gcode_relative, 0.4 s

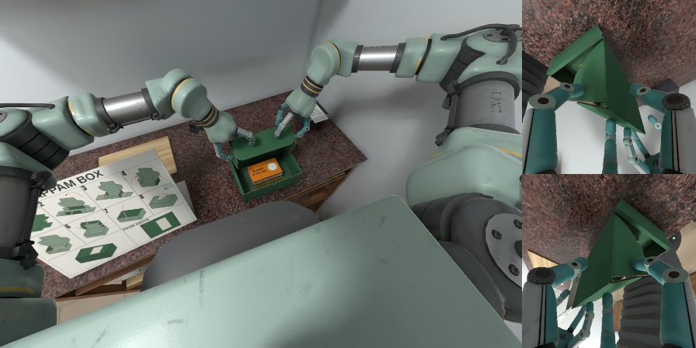R 476 -252 1030, -1 42 -91, -100 -7 -3, 72, tips 0 -43 147, 39 24 147, -39 19 147. L 469 -85 1030, 3 -42 -91, 100 1 3, 72, tips 0 43 147, 39 -25 146, -38 -18 146. Base. Head -20 59. Camera 90 -26 1480, 48 -17 -86, -34 -94 0

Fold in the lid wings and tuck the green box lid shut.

T1 G91 G1 X0.0 Y0.1 Z-0.1 A0.0 B0.0 C0.0 S56.8
T1 M100 (index) -2.3 -2.5 0.4
T1 M100 (middle) 1.3 2.0 -0.2
T2 G91 G1 X0.3 Y0.9 Z-0.8 A0.0 B0.0 C0.0 S56.5
T2 M100 (index) -1.6 2.1 0.4
T2 M100 (middle) 1.0 -2.1 1.0
